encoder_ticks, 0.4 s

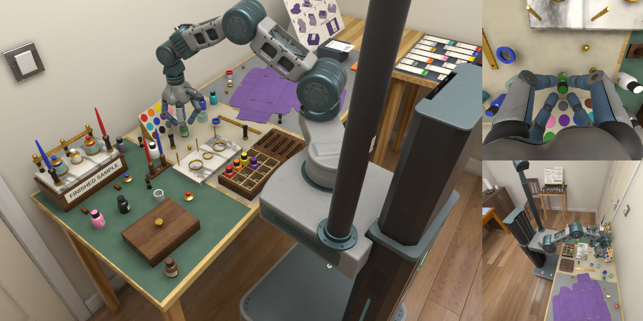R joints 41 -59 50 74 0 56 -32, 644 36 827, 0 0 -100, 64 76 0, 31, tips 0 -25 157, 25 0 157, 0 25 157, -25 0 157. Torso joints 569. Base. Camera -266 662 1595, 53 -53 -67, -73 -68 -3
2518,1379,2622,2886,2045,2686,1682,31,0,-25,157,25,0,157,0,25,157,-25,0,157,569,0,0,2048

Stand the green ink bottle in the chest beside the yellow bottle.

2516,1382,2638,2888,2045,2669,1676,16,0,-18,157,18,0,157,0,16,157,-16,0,157,569,0,0,2048
